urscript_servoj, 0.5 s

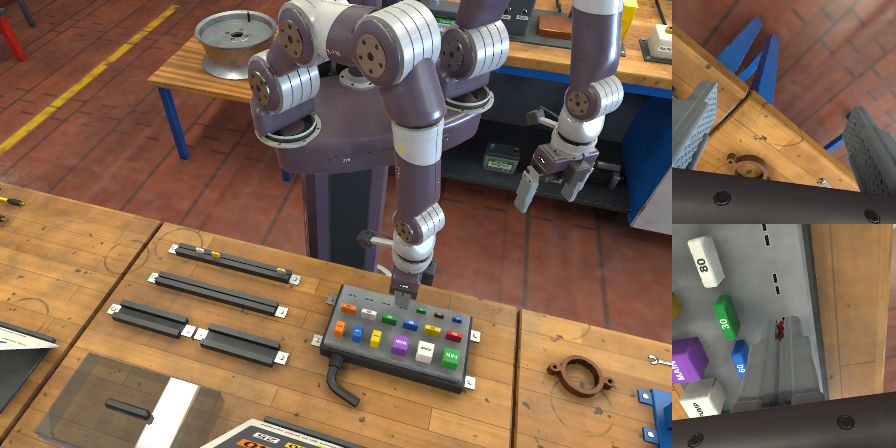R joints -24 38 27 105 0 11 -31, 372 -48 80, 0 0 -100, -83 55 0, 4. L joints 14 2 31 122 0 24 -14, 318 253 216, 0 0 -100, 0 100 0, 94. Torso joints 829. Base. Camera 816 -320 855, -64 20 -74, 29 96 0
servoj([-0.4257, 0.6657, 0.4628, 1.8260, -0.0084, 0.1847, -0.5497]) # right
rq_move(244) # right
servoj([0.2417, 0.0422, 0.5471, 2.1375, -0.0009, 0.4153, -0.2408]) # left
rq_move(0) # left
set_torso([0.829])
set_base([0.000, 0.000, 0.0000])

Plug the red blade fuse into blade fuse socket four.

servoj([-0.4293, 0.6872, 0.4639, 1.8083, -0.0071, 0.1795, -0.5474]) # right
rq_move(255) # right
